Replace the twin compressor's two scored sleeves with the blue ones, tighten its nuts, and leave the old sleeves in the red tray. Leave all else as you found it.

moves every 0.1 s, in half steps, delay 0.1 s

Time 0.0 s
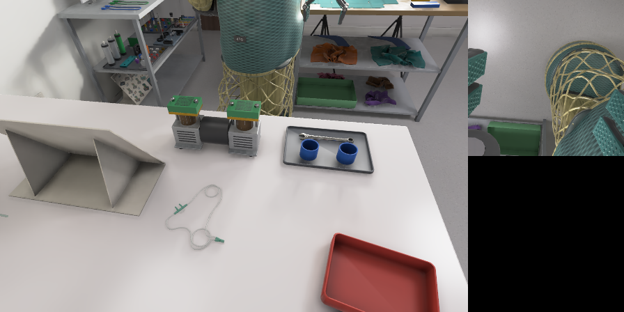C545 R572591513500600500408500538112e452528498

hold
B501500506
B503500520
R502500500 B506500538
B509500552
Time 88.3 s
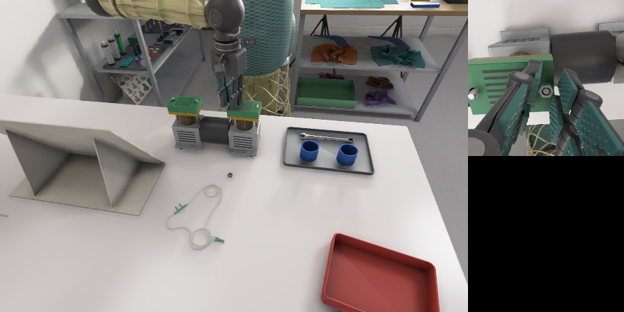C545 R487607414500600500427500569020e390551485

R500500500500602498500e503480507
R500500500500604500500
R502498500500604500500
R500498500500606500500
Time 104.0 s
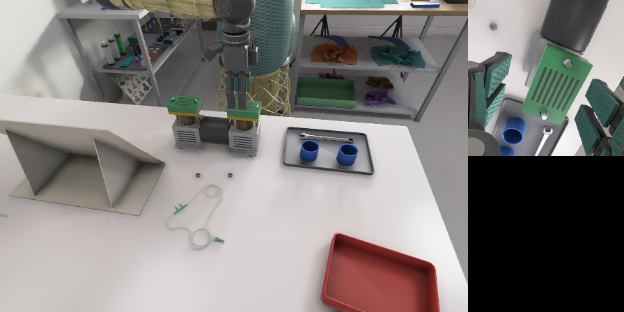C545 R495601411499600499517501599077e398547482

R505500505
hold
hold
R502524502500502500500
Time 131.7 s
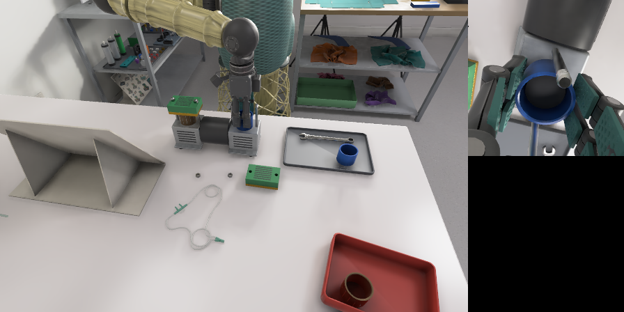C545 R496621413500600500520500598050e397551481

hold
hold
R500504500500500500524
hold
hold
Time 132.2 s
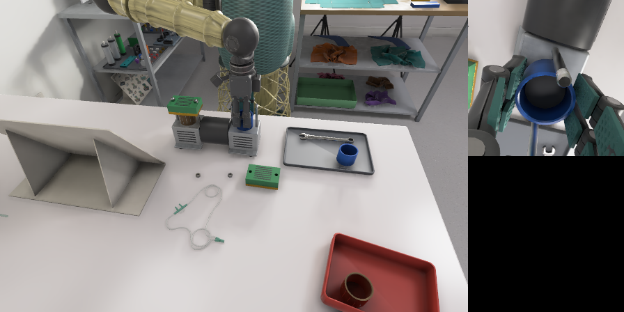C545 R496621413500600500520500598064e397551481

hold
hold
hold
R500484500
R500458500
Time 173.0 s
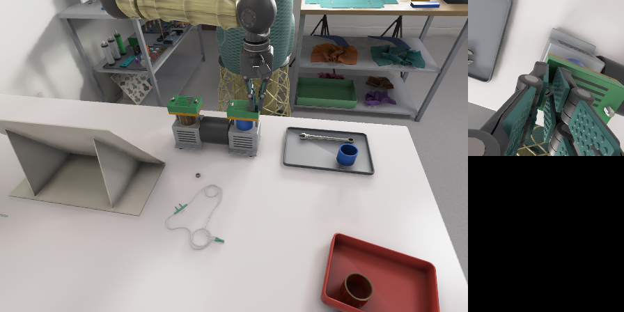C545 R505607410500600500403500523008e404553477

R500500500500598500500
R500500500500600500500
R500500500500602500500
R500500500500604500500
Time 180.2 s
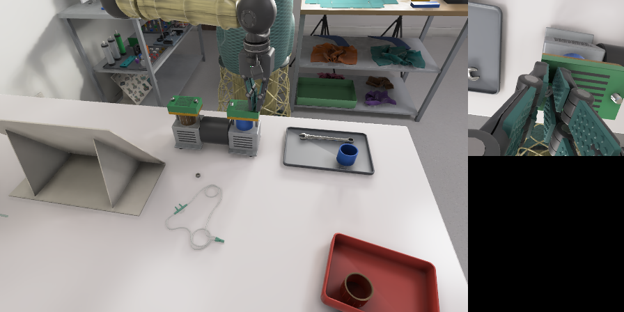C545 R505607410501600500413500550008e405552477

R500500500500602500500
R500500500500604500500
R500500500500604500500
R500500500500604500500
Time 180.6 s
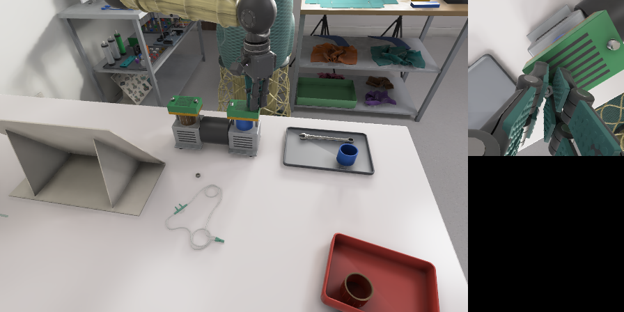C545 R505607410500600500474500597008e406545479

R500498500500606500500e509474507
R500498500500606500500
R500498500500606500500
R500498500500604500500
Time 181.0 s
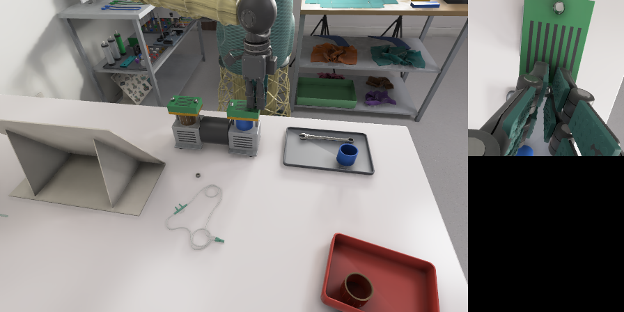C545 R505607411500600500552500585008e408539481

R500498500500604500500
R500498500500606500500
R500498500500606500500
R500498500500606500500
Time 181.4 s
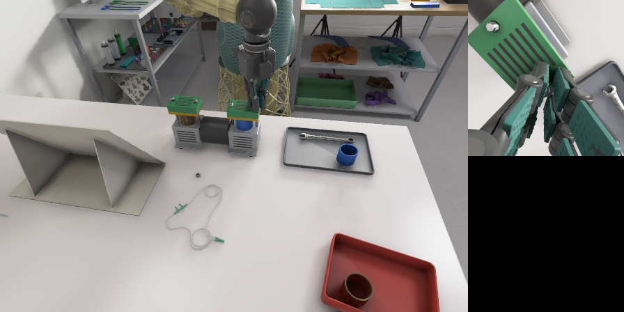C545 R505607411500600500598500522008e411532484

R500498500500606500500
R500498500500604500500
R500498500500604500500
R500498500500606502500
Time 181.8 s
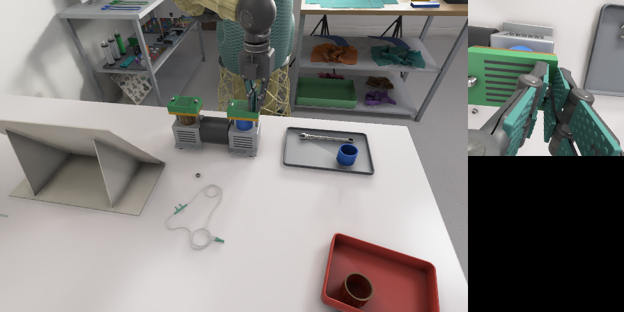C545 R505607411501600500583500445008e416523487

R500498500500606502500
R500498500500606500500
R500498500500606500500
R500496500500604500500
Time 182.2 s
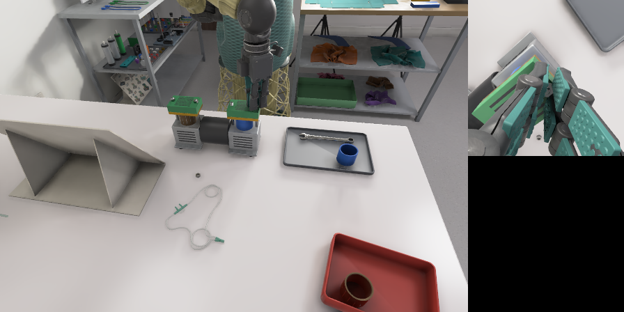C545 R505607411501600500518500402008e423514492

R500496500500606500500
R500496500500606500500
R500496500500580502500
R500496500500538502500
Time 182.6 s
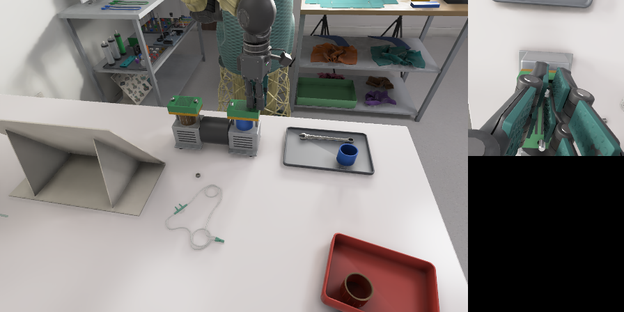C545 R505608411500600500448500415008e432505496

hold
hold
R500496500500500500512
hold
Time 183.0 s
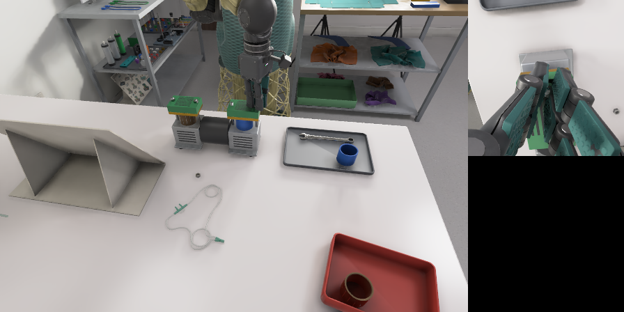C545 R505608411500600500444500417008e433505497

hold
hold
R502502500500492500500
R500500500500456500500
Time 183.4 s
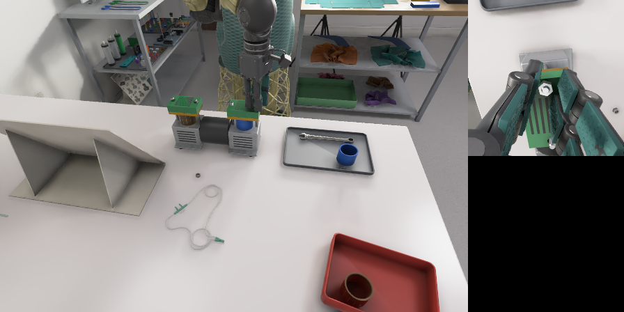C545 R505607411500600500446500416020e433505497

R500500500500420500500
R500502500500404500500
R500502500500400502500
R502500500500400502500
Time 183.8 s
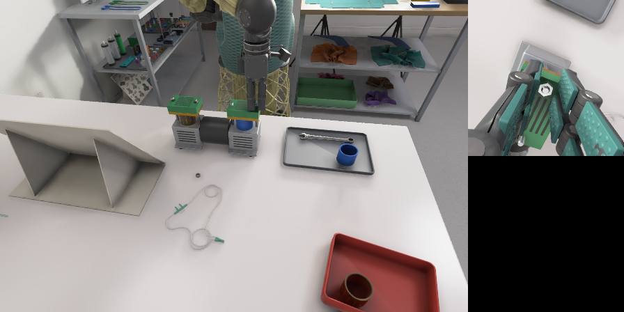C545 R505607410500600500511500401020e424513492

R500500500500402500500
R500500500500402500500
R500500500500400500500
R502500500500400500500
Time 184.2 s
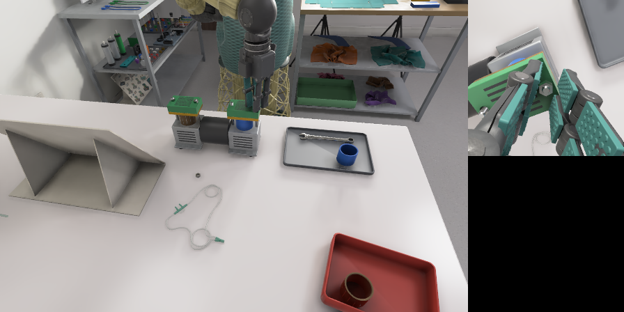C545 R505607410500600500576500435020e417522488

R500502500500400500500
R500502502500400502500
R500500502500400502500
R500500500500402500500
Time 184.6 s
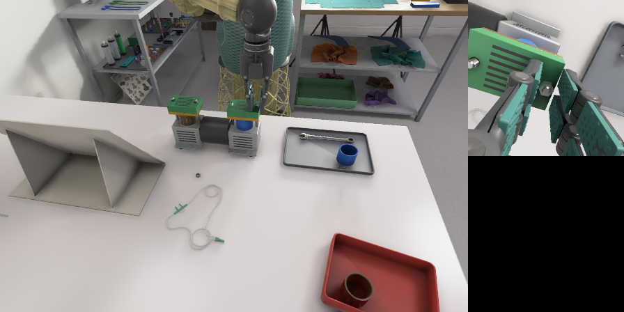C545 R505607411500600500600500506020e412530485

R500500500500402500500
R500502500500400500500
R502500500500400500500
R502500500500402502500
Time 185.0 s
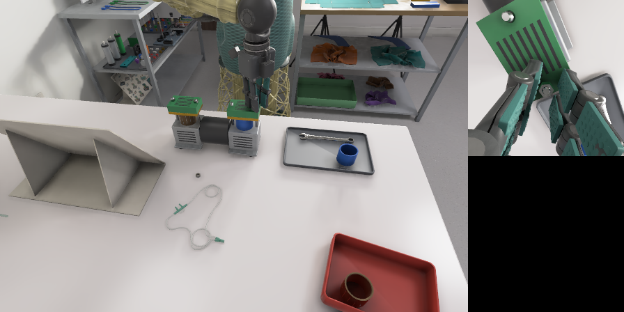C545 R505607411500600500568500573020e408537482

R500502500500400502500
R502500500500400500500
R500500500500400500500
R500502500500400502500
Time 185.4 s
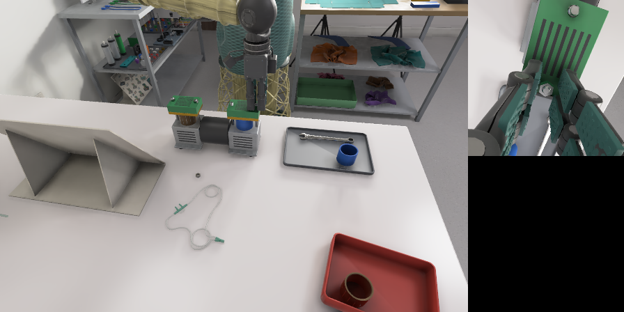C545 R505607410500600500499500600020e406544480

R500500500500408502500
R500500502502442500500
R500500500
R502500500500498500500
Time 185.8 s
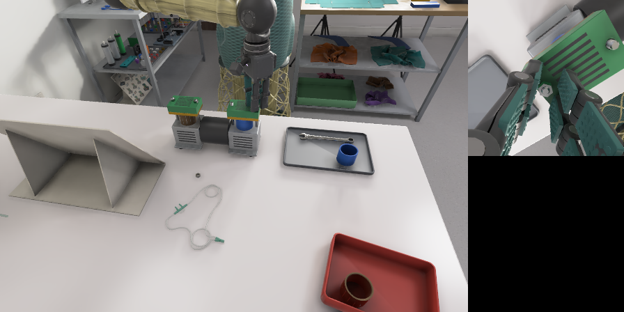C545 R505607410500600500456500590020e406547479

hold
hold
R500500500500500500480
hold
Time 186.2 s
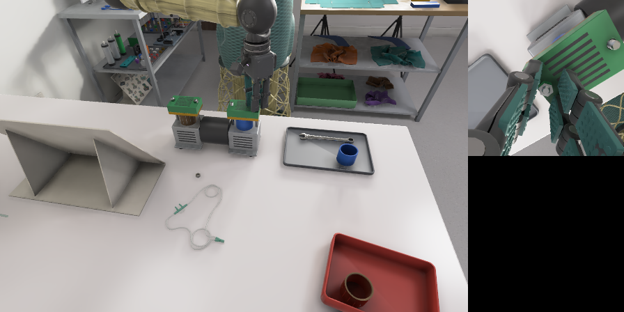C545 R505607411500600500456500590019e406547479

hold
R500500500
R500500500500508500500e498506498
R500500500500544500500
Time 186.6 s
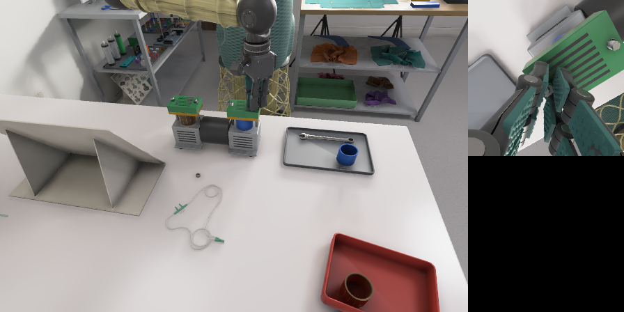C545 R505607410500600500458500591008e406548478

R500500500500584500500
R500500500500602500500
R500500500500604500500
R500500500500604500500
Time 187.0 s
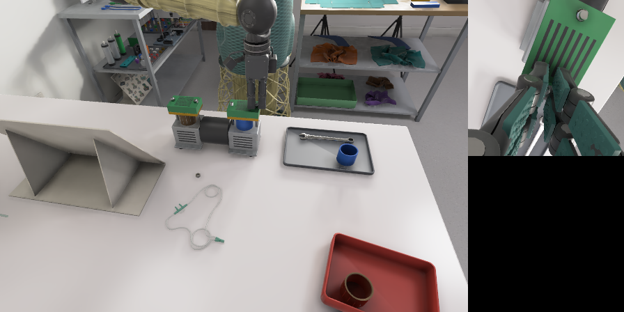C545 R505607410500600500527500596008e407542480

R500500500500604500500
R500500500500604500500
R500500500500604500500
R500500500500604500500
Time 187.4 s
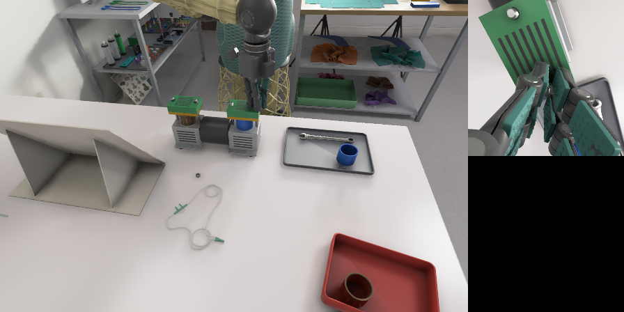C545 R505607411500600500588499548008e410535483

R500500500500604500500
R500498500500606500500
R500498500500606502500
R500498500500608502500
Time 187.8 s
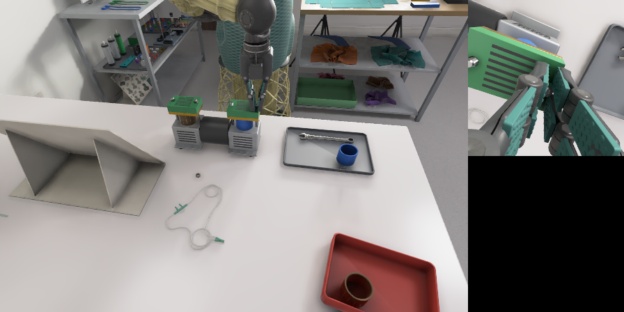C545 R505607411500600500595500470008e414526486

R500498500500608500500e524462516
R500498500500610500500
R500498500500608500500
R500498500500608500500
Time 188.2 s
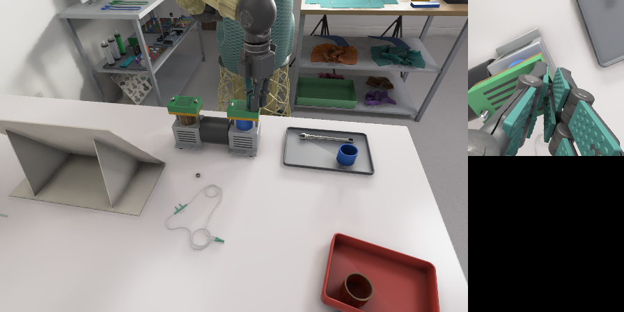C545 R505608411500600500542500409008e420517490

R500498500500610500500
R500498500500586500500
R500498500500542500500
hold
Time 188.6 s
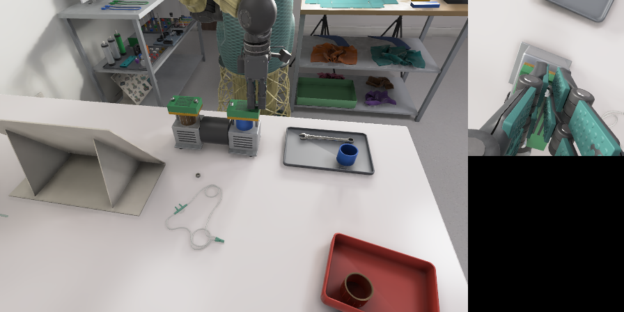C545 R505608411500600501484501401008e427511493

hold
R500498500498500500514
hold
hold
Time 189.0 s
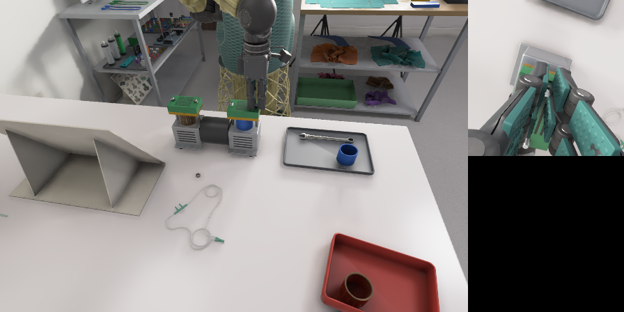C545 R505607411500600500483500401019e427510493

hold
R500498500
R500490500
R496478497500496500523
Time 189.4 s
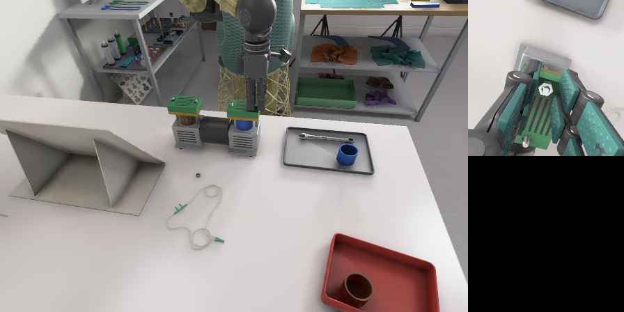C545 R505607410500600500484500401022e426510494

R476470484500474500500
R450468468500448500500
R428482452502426500500
R418496445500414502500
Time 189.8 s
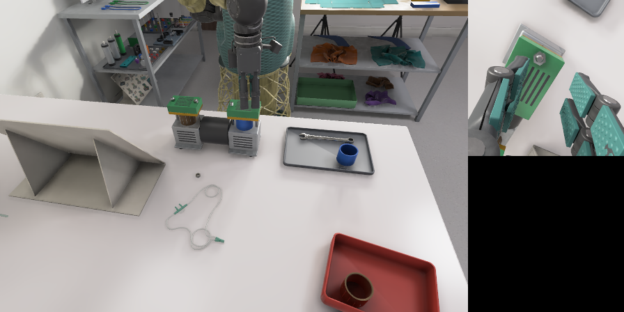C545 R495600404500600500519500402045e418515492

R420510445500410502500
R423520449500408502500
R432544453500408502500
R441570460500406500500
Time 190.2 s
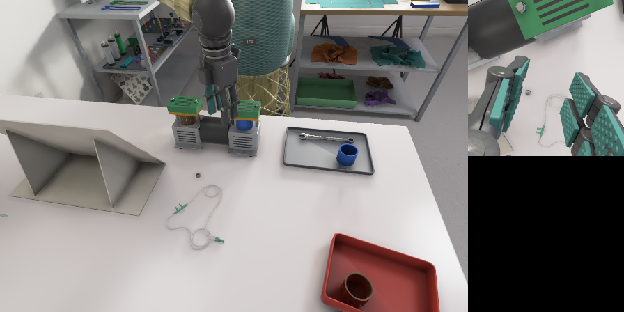C545 R479605393500600500578500437045e407529487

R449586466500404500500
R449590466498404502500
R452590468498404502500
R452590468500406500500
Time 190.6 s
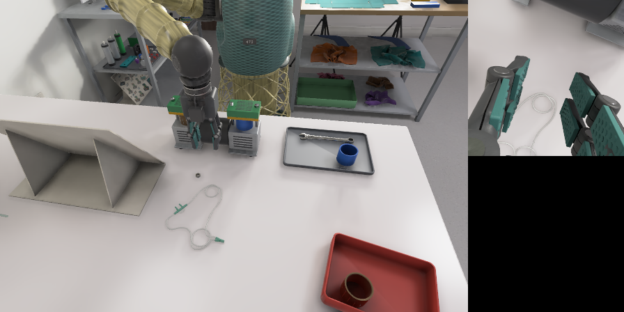C545 R467625385500600500600500506045e399546482

R458578471500420500500
R471554481498442500500
R485528490498466502500
R494510497498486502500
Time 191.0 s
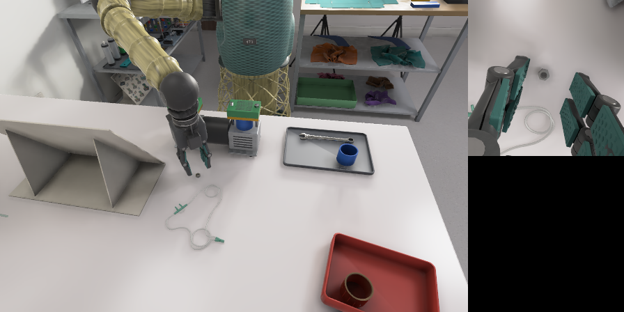C545 R460637380500600500587500549045e396556480

R500502500500496500500
R500500500500500500500
hold
R502498500
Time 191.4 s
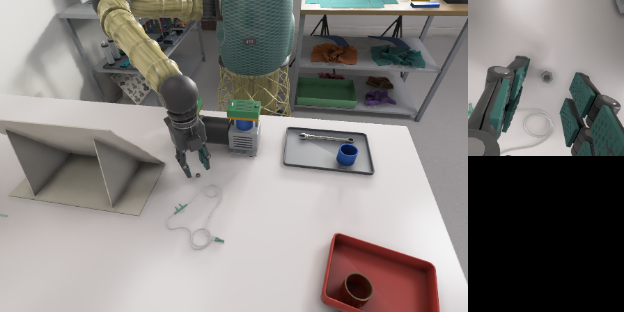C545 R460638380500600500586500551045e396557480

hold
hold
R502524502500502500477
R501546504500504500500
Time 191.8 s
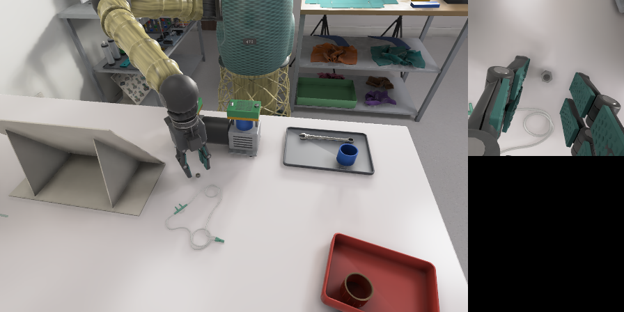C545 R460639380500600500586500550045e396557480

R500544502
R500526500
R502512500
R502508500
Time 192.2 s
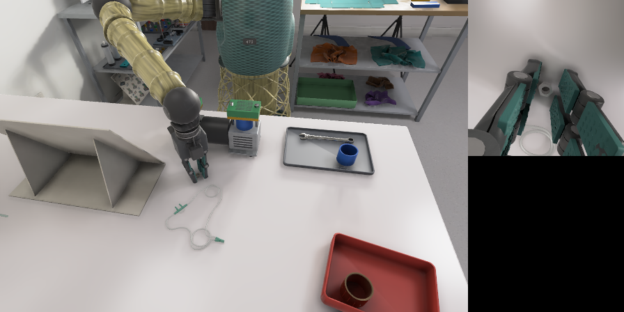C545 R460646381500600500587500549022e396560479

R500506500
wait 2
R500502500
R500500500500500500490
R500500500500500500478
hold
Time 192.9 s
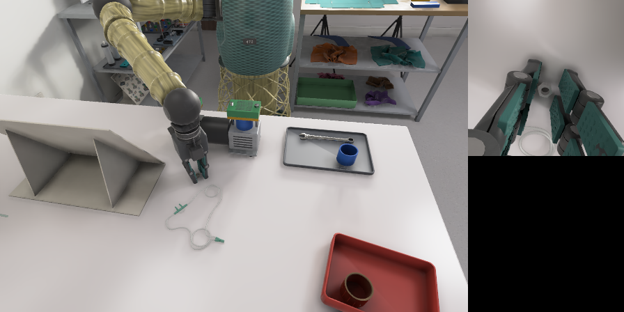C545 R460647381500600500587500549012e396561479

hold
R502498500
R502490500
R502476502500496500500
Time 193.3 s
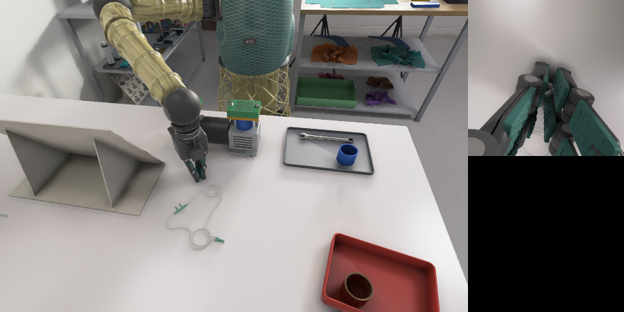C545 R460646381500600500587500549008e396560479

R505452507500480500500
R510434512500460500500
R518430517500434500500
R523434520500414500500
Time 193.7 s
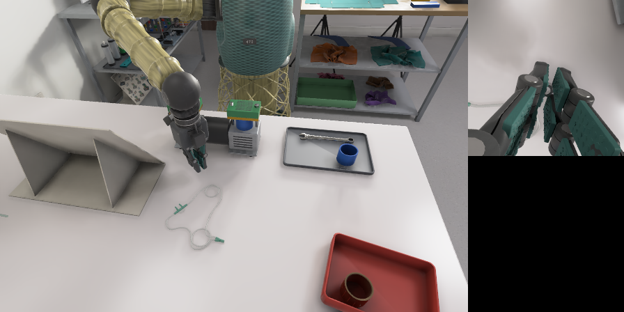C545 R462633383500600500568500573008e394555481

R525438524500408502500
R524438526502406502500
R526440526502408500500
R528442527502408500500
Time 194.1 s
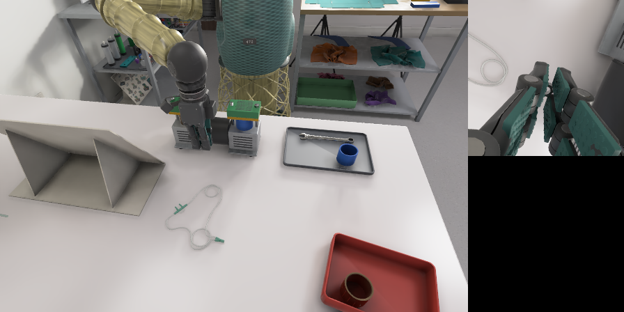C545 R468620389500600500504500600008e393552483

R528440529500406500500
R530440529500404500500
R532444529502406500500
R534452532502406502500
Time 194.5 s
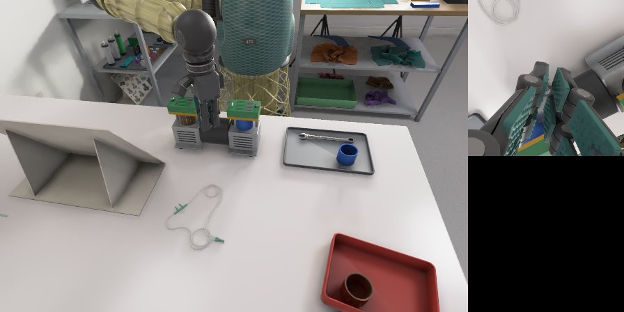C545 R474607395500600500437501578008e393549484

R537462536500406502500
R542472541500406500500
R546486546502410500500
R544496543502418500500
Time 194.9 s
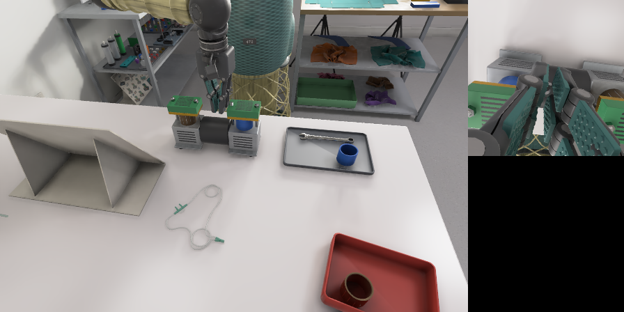C545 R483600404500600499402500518008e393548484

R534500532502440500500e501516494
R519500519502462500500
R509500507500482500500
R504500503500494500500
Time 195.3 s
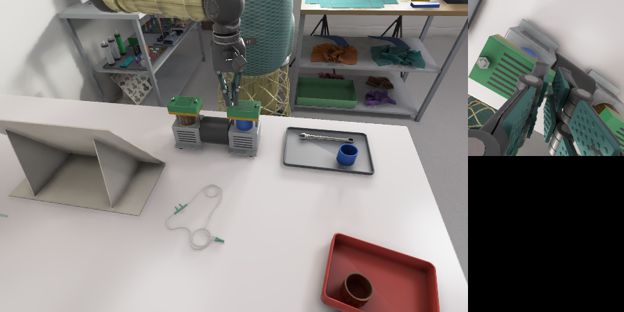C545 R488600408500600500401500486008e394550483

R502500502
hold
hold
hold
R500506510
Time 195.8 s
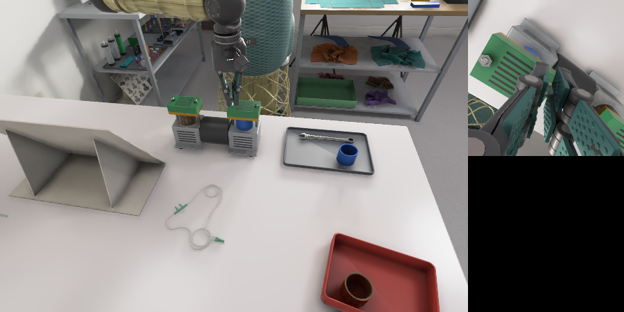C545 R488601409500600500401500485008e394550483

R499514520
R496518524
R497518522
R498516514
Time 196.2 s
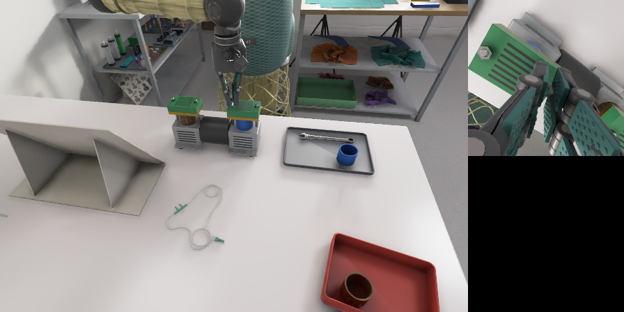C545 R487604413500600500401500485008e391551485

R501514506
R502512500
R502514500500508500500
R502514500500544498500
